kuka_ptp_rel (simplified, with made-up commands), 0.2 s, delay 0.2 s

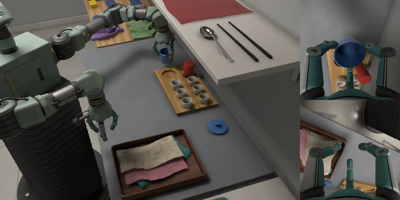R joints 104 5 -94 89 -109 105 90, 461 60 114, 0 0 -100, -76 64 0, 50, tips 0 -33 147, 29 16 146, -29 17 146. L joints 89 98 -78 96 -143 126 43, 291 667 97, 0 18 -98, -2 98 18, 71, tips 0 42 146, 38 -21 147, -39 -23 146. Torso joints 245. Base. Camera 1114 -369 899, -52 55 -65, 76 64 -6

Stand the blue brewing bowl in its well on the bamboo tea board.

R: PTP_REL {A1 0.02, A2 0.00, A3 0.01, A4 0.06, A5 -0.01, A6 0.01, A7 0.06}
R: GRIP(50.7)
L: PTP_REL {A1 -0.59, A2 -2.26, A3 0.08, A4 0.72, A5 0.08, A6 -0.03, A7 3.05}
L: GRIP(55.8)
